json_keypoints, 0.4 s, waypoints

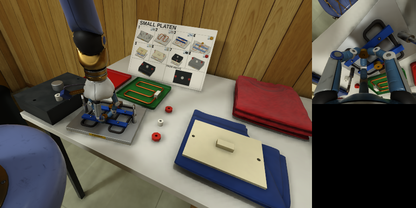R 413 41 49, 1 -1 -100, 89 46 0, 19, tips 0 -18 147, 14 9 146, -15 8 146. Camera 109 -271 416, 74 30 -60, 42 -90 7
{"arm": {"points": [412.7, 41.4, 169.2, 396.2, 31.7, 49.2, 430.5, 49.7, 49.3], "thumb": [0.0, -18.2, 146.7], "index": [14.2, 9.1, 146.3], "middle": [-15.2, 7.7, 146.2]}}

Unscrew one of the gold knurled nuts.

{"arm": {"points": [412.6, 42.2, 171.2, 411.8, 30.4, 51.1, 415.5, 53.9, 51.2], "thumb": [0.0, -1.7, 138.7], "index": [-1.2, -4.0, 135.3], "middle": [3.5, -1.8, 135.3]}}
